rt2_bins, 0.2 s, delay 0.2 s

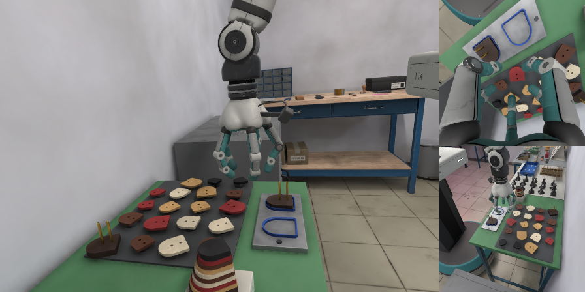R 485 -25 112, 0 0 -100, 100 5 0, 66, tips 0 -41 146, 39 -13 146, 24 33 146, -25 33 147, -39 -13 146. Base. Camera 417 496 303, 23 -94 -26, -97 -21 -9

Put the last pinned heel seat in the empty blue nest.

0 167 150 128 127 127 139 149 128 128 128 128 128 128 128 128 128 128 128 128 128 128 128 128 128 128
